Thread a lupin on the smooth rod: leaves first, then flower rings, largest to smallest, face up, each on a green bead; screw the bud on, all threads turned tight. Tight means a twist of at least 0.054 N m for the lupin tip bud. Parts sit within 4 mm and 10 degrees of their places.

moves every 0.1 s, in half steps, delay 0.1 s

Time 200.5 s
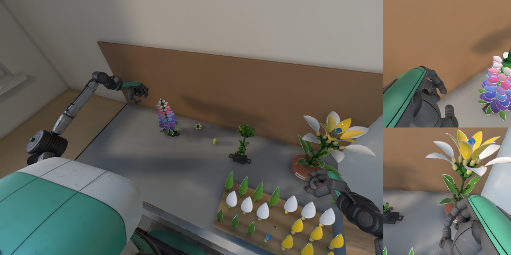C550 R583651305459585534564500577000t517535607i519558608m507544571r490540563l479539557e551614193 L422642419526595482443500418012t518472607i517434607m507456574r490459566l479461560e353621340

R589528473494504492500t500493500m499500502r500500502l500500502
R593532478494504492500m499500503
R594538488492500491500r500499501
R590546499492498491500
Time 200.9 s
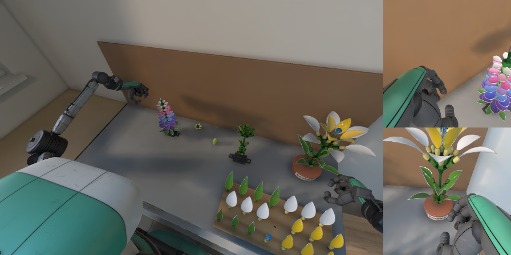C550 R602658300464588530565500576012t517528607i517566608m506543574r490540566l479539559e554615199 L422642419526595482443500418012t518472607i517434607m507456574r490459566l479461560e353621340

R579558505491498489500
R565572506491496486500
R544582500491494486500
R525588490491494486500
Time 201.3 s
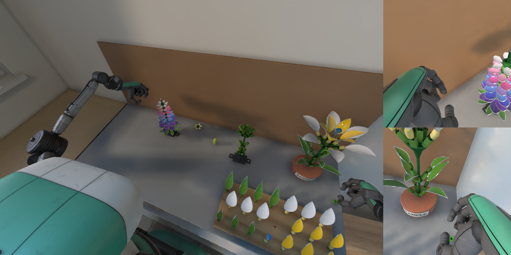C550 R615670301469592525562500578012t517528607i517566608m506543574r490540566l479539559e558616207 L422642419526595482443500418012t518472607i517434607m507456574r490459566l479461560e353621340

R510574484493496488500
R503556485494498489500
R498532491
hold
